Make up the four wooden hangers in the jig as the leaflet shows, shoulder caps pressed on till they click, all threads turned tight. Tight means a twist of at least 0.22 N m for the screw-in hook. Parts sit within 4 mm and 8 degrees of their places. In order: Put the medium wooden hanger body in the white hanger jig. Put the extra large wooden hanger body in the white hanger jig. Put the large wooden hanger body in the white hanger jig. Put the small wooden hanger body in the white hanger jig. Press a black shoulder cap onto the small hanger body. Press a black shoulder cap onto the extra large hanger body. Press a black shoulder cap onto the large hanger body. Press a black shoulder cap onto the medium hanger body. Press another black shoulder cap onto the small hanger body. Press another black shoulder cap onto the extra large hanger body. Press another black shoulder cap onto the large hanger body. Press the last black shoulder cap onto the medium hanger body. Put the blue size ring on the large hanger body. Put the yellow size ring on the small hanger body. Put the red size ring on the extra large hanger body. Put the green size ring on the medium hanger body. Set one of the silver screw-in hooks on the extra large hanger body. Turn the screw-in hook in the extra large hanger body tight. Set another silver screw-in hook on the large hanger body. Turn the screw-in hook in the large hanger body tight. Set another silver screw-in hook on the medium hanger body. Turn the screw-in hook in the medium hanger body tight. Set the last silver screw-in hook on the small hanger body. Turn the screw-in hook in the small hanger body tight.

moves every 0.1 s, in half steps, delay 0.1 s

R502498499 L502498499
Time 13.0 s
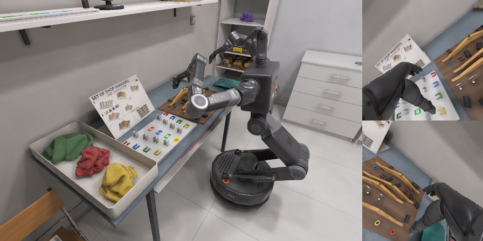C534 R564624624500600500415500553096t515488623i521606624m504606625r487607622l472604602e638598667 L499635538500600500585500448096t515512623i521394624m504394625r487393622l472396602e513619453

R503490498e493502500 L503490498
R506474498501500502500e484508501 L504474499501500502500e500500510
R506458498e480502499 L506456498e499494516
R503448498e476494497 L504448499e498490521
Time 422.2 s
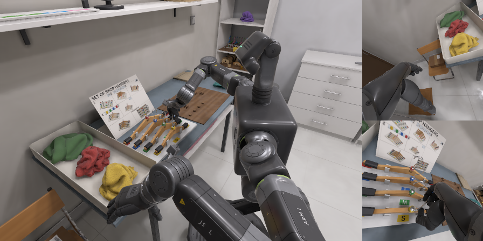C534 R482659485499600499458501591010t517529606i518564608m507543574r490540566l479539559e532597529 L464627323500600500598500482096t515512623i521394624m504394625r487393622l472396602e544595266

R502496499501594497500t501500500
R503500501501524497500e484492487
R499494503501448497500
R502476506502428499500
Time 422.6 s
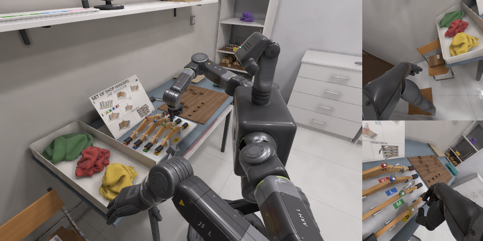C534 R482659484499600500510500600010t518529606i518564608m507543574r490540566l479539559e521590521 L463628323500600500598500482096t515512623i521394624m504394625r487393622l472396602e544595266

R502456503500440500500e547476526
R501466502500428500500t499500500e562482533
R498488501499404498500e586504547
R499502503499390498500e611524555 Le500500500
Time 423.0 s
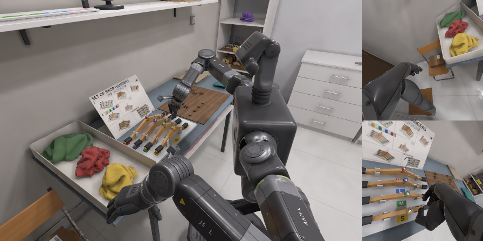C534 R482652484500600500459500591010t518529606i518564608m507543574r490540566l479539559e531586527 L464627323500600500598500482096t515512623i521394624m504394625r487393622l472396602e544594266

R498498504498386501500
R499500503498392501500
R498498504499398503500
R497500502498406501500
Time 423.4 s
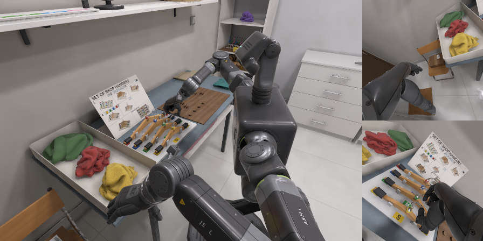C534 R482653485501600500406501535010t517529606i518564608m507543574r490540566l479539559e555592537 L464627324500600500598500482096t515512623i521394624m504394625r487393622l472396602e544594266

R496500501498412501500
R497500499498418501500
R497500499497418499500e514502500
R496500501497420499500 Le502500499
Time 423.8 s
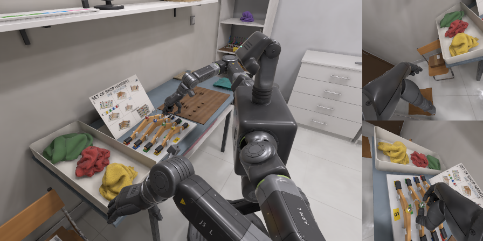C534 R482653485501600501404501471010t517529606i518564608m507543574r490540566l479539559e567598539 L464627323500600500598500482096t515512623i521394624m504394625r487393622l472396602e544594266

R496498501498418501500
R497500499500414500500
R496498498500410500500e448502492
R498500497500404500500
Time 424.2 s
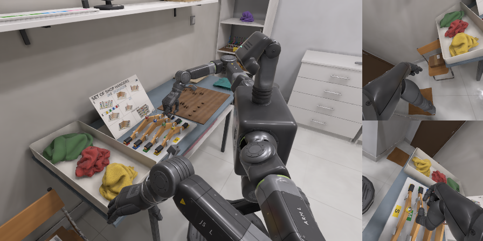C534 R481653484501600501437501423010t517529606i518564608m507543574r490540566l479539559e563597539 L464627323500600500598500482096t515512623i521394624m504394625r487393622l472396602e544594266

R501500497499392498500
R501512497497412499500
R501536497498450501500
R501538502500506500500
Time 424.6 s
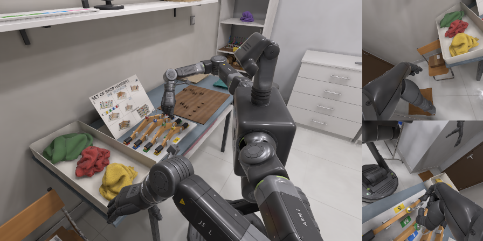C534 R481653484500600500500500400010t517529606i518564608m507543574r490540566l479539559e548598536 L463627323500600500598500482096t515512623i521394624m504394625r487393622l472396602e544595266

R501518504502558499500
R501502504502590499500e576498518
R502498503501598502500
R501498502499594503500
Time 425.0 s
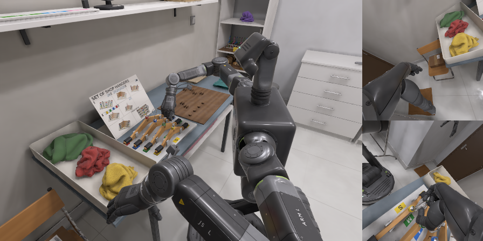C534 R481659484501600501471501404010t517529606i518564608m507543574r490540566l479539559e554600538 L463627324500600500598500482096t515512623i521394624m504394625r487393622l472396602e544595266

R501498502498586501500t501500500
R498496501498580501500
R500498500500578500500
R501498502500578500500
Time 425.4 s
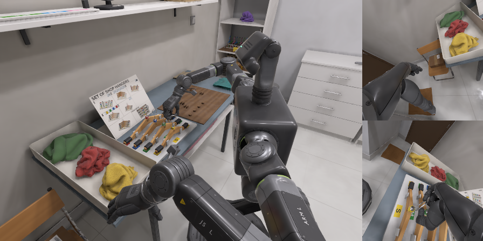C534 R481659485501600500420501440010t517529607i518564608m507543574r490540566l479539559e566600539 L464627323500600500598500482096t515512623i521394624m504394625r487393622l472396602e544594266

R501498502501580502500e491490501
R501498502501582502500
R500498500500584500500
R500500500500590500500t501501499
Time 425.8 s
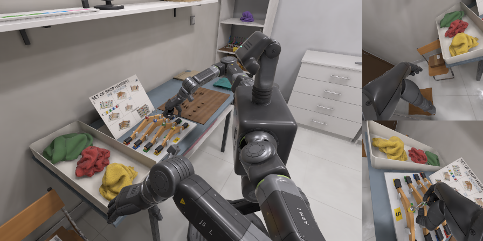C534 R482658485500600500400500492010t517529607i518564608m507543574r490540566l479539559e565599539 L464627323500600500598500482096t515512623i521394624m504394625r487393622l472396602e544594266

R498500501500598500500e400474479
R500498500500602500500
R500498500502602499500i499500501
R502498499502602499500
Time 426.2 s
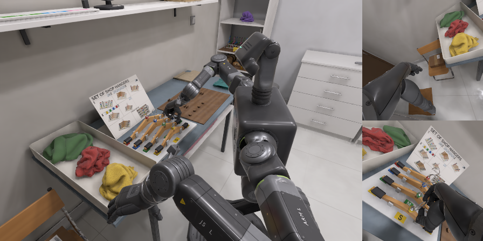C534 R482659485500600499417500556010t517529606i518565608m507543574r490540566l479539559e547595535 L464627324500600500598500482096t515512623i521394624m504394625r487393622l472396602e544595266

R502500499501598497500t501500500e401488449
R502500499501566497500 Le500498500
Ri500500499
R503502501501506497500
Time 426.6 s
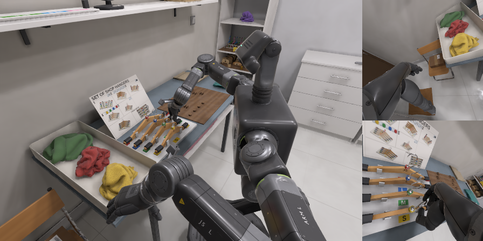C534 R482658484499600500467500594010t517529606i517565609m507543574r490540566l479539559e529593527 L463627323500600500598500482096t515512623i521394624m504394625r487393622l472396602e545594266

R501496502
Rt502500500
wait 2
Ri500499499
R501498502
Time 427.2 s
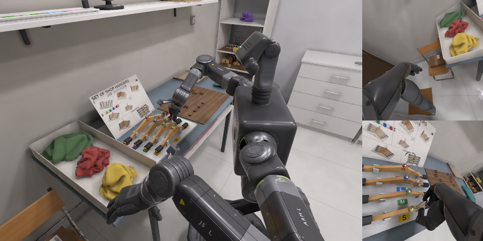C534 R482659484501600500469500595010t517529606i518565607m507543574r490540566l479539559e528594527 L463627323500600500598500482096t515512623i521394624m504394625r487393622l472396602e544595266

hold
R501498502
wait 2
R501498502500510500500e493484493
R501498502500518500500i500499500e485474486
R500498500500522500500
R500500500500522500500e483482485
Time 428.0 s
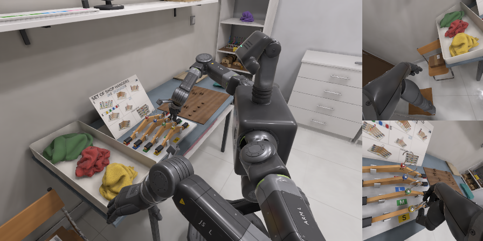C534 R483659484500600500475500597010t517529606i518564607m507543574r490540566l479539559e527591526 L464627323500600500598500482096t515512623i521394624m504394625r487393622l472396602e544594266

R500498500500522500500e483476485
R501496502500522500500t502500501i499500500
R501498502500522500500
R501498502500522500500e488486486
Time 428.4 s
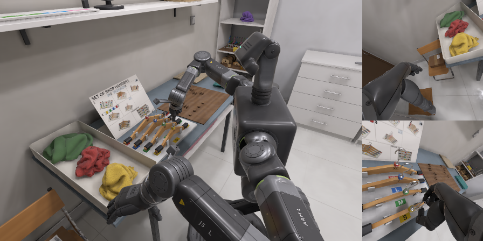C534 R483659484500600500490500599010t517529607i518564608m507543574r490540566l479539559e524588523 L463627323500600500598500482096t515512623i521394624m504394625r487393622l472396602e544595266

R500498500500522500500e486478483
R500498500500524500500
R501500502500524500500
R501498502500522500500t504501499e489496488
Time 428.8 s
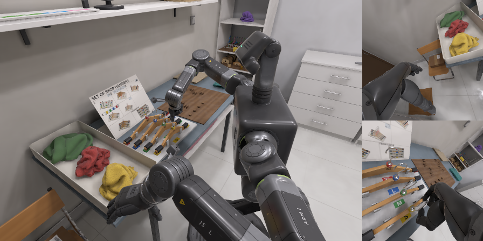C534 R483659484500600500506500600010t516529607i517565608m507543574r490540566l479539559e521586520 L464627323500600500598500482096t515512623i521394624m504394625r487393622l472396602e544594266

R501498502500522500500e490484485
R501498502500522500500e490480485 Le500502500
hold
R500498500500506500500
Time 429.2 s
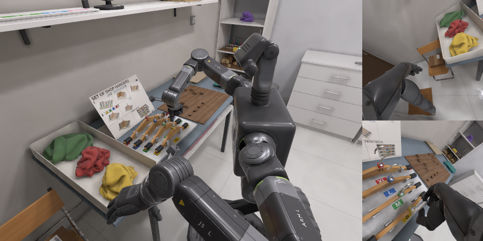C534 R483659484500600500521500598010t516529606i518564608m507543574r490540566l479539559e519584518 L463628323500600500598500482096t515512623i521394624m504394625r487393622l472396602e544596266

Rt505501499
R501498502
Rt506501500
R501498502500478500500t506501500
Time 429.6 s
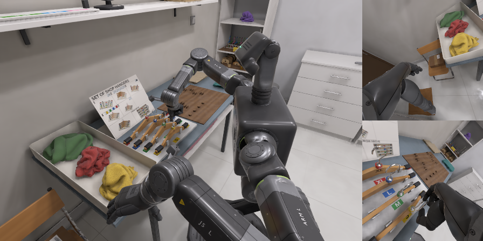C534 R483659484500600500522500597010t516529606i518565608m507543574r490540566l479539559e519583517 L463627323500600500598500482096t515512623i521394624m504394625r487393622l472396602e544595266

R501498504500436500500e529492521
R501486504500420500500t505501499
R502462503500436500500
R501458502500462500500t498500500
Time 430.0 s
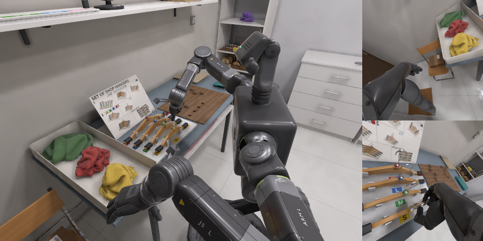C534 R483657484500600500481500598009t522530606i517565608m507543574r490540566l479539559e524582521 L463627323500600500598500482096t515512623i521394624m504394625r487393622l472396602e544595266

R498474501t496499501
Rt496499501i500500499
Ri500500499
Ri500500501
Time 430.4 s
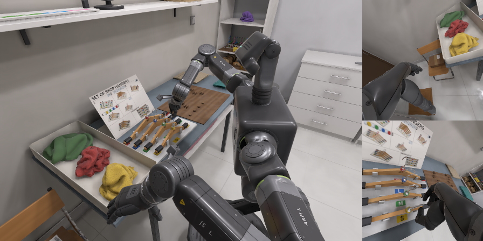C534 R482652484500600500470500595010t518529607i518564607m507543574r490540566l479539559e529580524 L464627323500600500598500482096t515512623i521394624m504394625r487393622l472396602e544595266

R501496502t499497500i500503501
R501474502t499491500i499508500e509482499
R502450503t497488501i498513500
R508440512500496500500t497486507i498516508
R516442523500492500500t497488508
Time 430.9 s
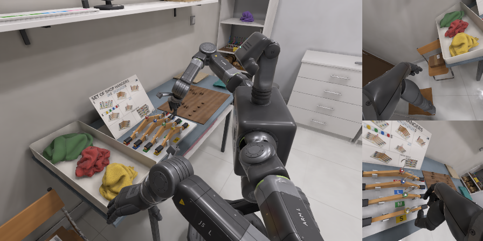C534 R483647485500600500470500595022t517521607i517572608m507543574r490540566l479539559e531577524 L463627323500600500598500482096t515512623i521394624m504394625r487393622l472396602e544595266

R525454539500482500500t498492507
R534466552500476500500
R539474560500474500500
R539476560500472500500t502500500
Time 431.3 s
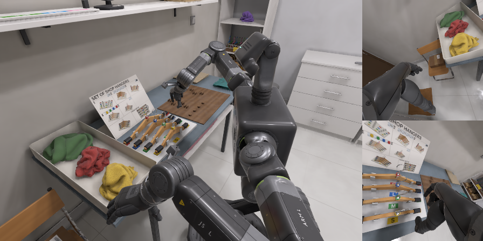C534 R487637492500600500459500591040t514509616i515584616m507543574r490540566l479539559e545577531 L463627323500600500598500482096t515512623i521394624m504394625r487393622l472396602e544595266

R539478560500472500500
R538478559500474500500
R537478560500474500500
R534480557502474499500
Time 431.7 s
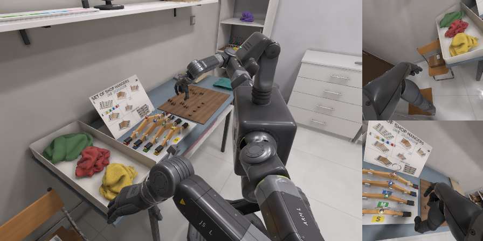C534 R496633504500600499442500582039t515509616i515584616m507543574r490540566l479539559e568590538 L464627323500600500598500482096t515512623i521394624m504394625r487393622l472396602e544595266

R522488536502484499500
R509496513
R498498501
hold
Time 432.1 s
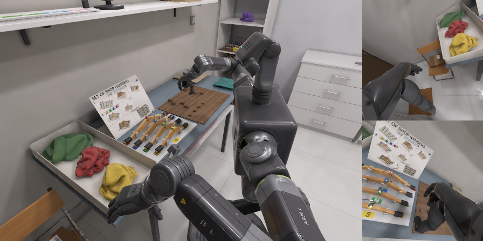C534 R501630512500600500433500574039t515509616i515584616m507543574r490540566l479539559e580601539 L464627324500600500598500482096t515512623i521394624m504394625r487393622l472396602e544595266

R497500499500500500500
hold
hold
hold
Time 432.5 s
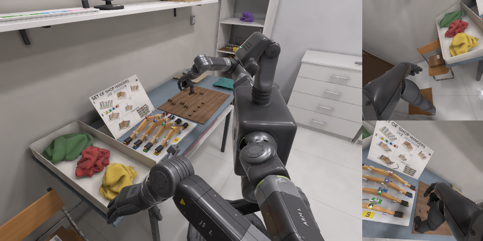C534 R501630512500600500433500574039t515509616i515584616m507543574r490540566l479539559e580601539 L464627323500600500598500482096t515512623i521394624m504394625r487393622l472396602e544595266

hold
hold
hold
hold
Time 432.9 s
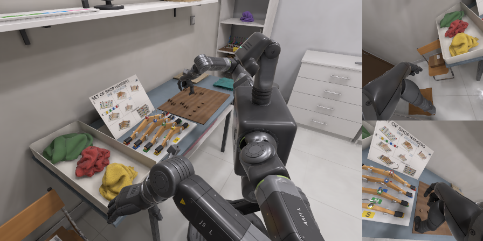C534 R501630512500600500433500574039t515509616i515584616m507543574r490540566l479539559e580601539 L464627323500600500598500482096t515512623i521394624m504394625r487393622l472396602e544595266

hold
hold
hold
hold
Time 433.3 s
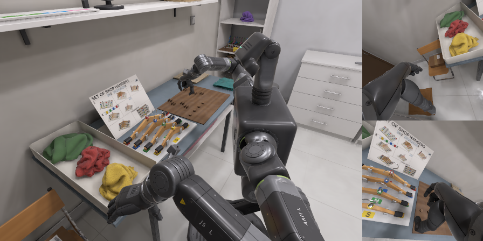C534 R501630512500600500433500574039t515509616i515584616m507543574r490540566l479539559e580601539 L464627323500600500598500482096t515512623i521394624m504394625r487393622l472396602e544595266

done
